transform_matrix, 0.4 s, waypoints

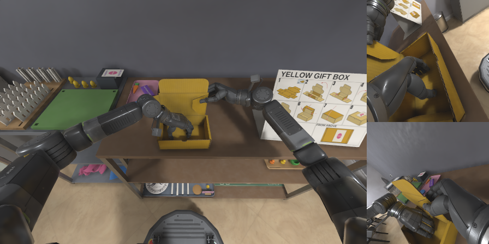R 542 -71 992, -27 92 -29, 95 30 5, 2, tips 13 35 124, 21 52 123, 4 50 127, -12 48 121, -27 50 110. L 461 18 838, 1 0 -100, -18 98 0, 58, tips 16 -10 125, 21 -83 126, 4 -84 125, -13 -85 122, -27 -87 109. Base. Head 0 49. Camera 84 0 1395, 63 0 -77, 1 -100 0
right matrix: -0.132 0.953 -0.274 0.542 0.262 0.300 0.917 -0.071 0.956 0.049 -0.289 0.992; gripper: 0.002; thumb: 0.013 0.035 0.124; index: 0.021 0.052 0.123; middle: 0.004 0.050 0.127; ring: -0.012 0.048 0.121; little: -0.027 0.050 0.110
left matrix: -0.984 -0.176 0.007 0.461 -0.176 0.984 -0.002 0.018 -0.007 -0.004 -1.000 0.838; gripper: 0.058; thumb: 0.016 -0.010 0.125; index: 0.021 -0.083 0.126; middle: 0.004 -0.084 0.125; ring: -0.013 -0.085 0.122; little: -0.027 -0.087 0.109
base: 0.000 0.000 0.000
head: 0.006 0.854

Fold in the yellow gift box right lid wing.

right matrix: -0.129 0.952 -0.276 0.542 0.262 0.301 0.917 -0.073 0.956 0.046 -0.289 0.992; gripper: 0.004; thumb: 0.013 0.034 0.124; index: 0.021 0.053 0.123; middle: 0.004 0.051 0.127; ring: -0.012 0.050 0.122; little: -0.027 0.052 0.110
left matrix: -0.984 -0.176 0.008 0.461 -0.176 0.984 -0.002 0.019 -0.008 -0.004 -1.000 0.838; gripper: 0.065; thumb: 0.015 -0.006 0.125; index: 0.021 -0.087 0.126; middle: 0.004 -0.087 0.125; ring: -0.013 -0.088 0.122; little: -0.028 -0.087 0.109
head: 0.004 0.852
